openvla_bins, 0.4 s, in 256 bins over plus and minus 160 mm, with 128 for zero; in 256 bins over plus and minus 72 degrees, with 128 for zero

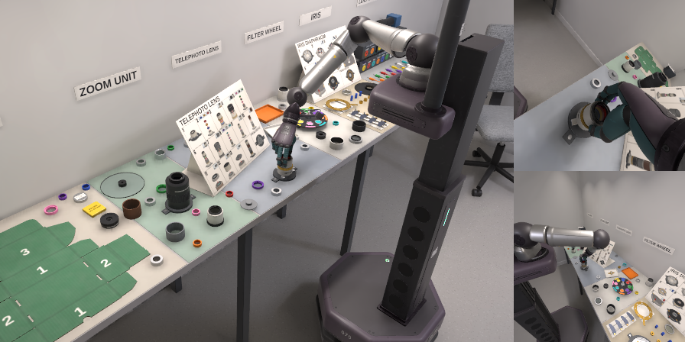R 110 -43 1799, -3 83 56, -41 50 -76, 45, tips 14 17 124, 24 76 125, 6 77 125, -10 43 56, -22 42 51. Base. Camera 1056, 3 -82 -57

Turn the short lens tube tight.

128 120 122 128 127 129 145 123 105 131 130 142 130 128 142 130 128 128 128 128 128 128 128 128 128
